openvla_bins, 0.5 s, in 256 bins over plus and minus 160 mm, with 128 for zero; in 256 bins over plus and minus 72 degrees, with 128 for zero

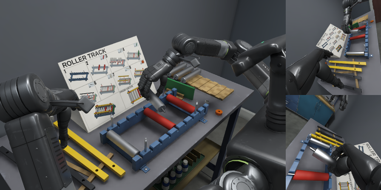R 35 2 922, -16 84 51, -87 13 -48, 29, tips 16 25 124, 21 68 126, 4 68 125, -13 67 122, -28 65 110. L -181 73 612, -1 72 70, -8 69 -71, 96, tips 15 12 123, 21 -106 124, 4 -106 125, -13 -107 122, -28 -104 102. Base. Camera 693, 2 -83 -56

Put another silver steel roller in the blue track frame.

83 194 98 128 110 113 38 128 128 128 128 128 128 128 128 128 128 128 128 128 128 128 128 128 128 128 128 128 255 128 128 128 128 128 128 128 128 128 128 128 128 128 128 128 128 128 128
